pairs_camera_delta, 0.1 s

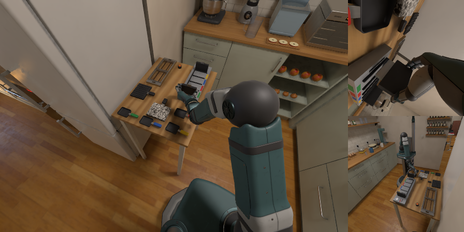R 86 -157 807, 40 -64 66, -92 -33 23, 83, tips 16 0 125, 22 98 125, 4 98 125. Base. Head 33 56. Camera 698, 0 -56 -83

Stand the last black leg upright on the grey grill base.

position x=+0 y=+4 z=+4 rotation rx=+0.0 ry=+0.0 rz=+0.1 grip=-15 thumb thumb_x=+3 thumb_y=+50 thumb_z=-8 index index_x=-1 index_y=-38 index_z=-1 middle middle_x=+0 middle_y=-17 middle_z=+0 | base forward=+0 left=+0 turn_left=+0.0
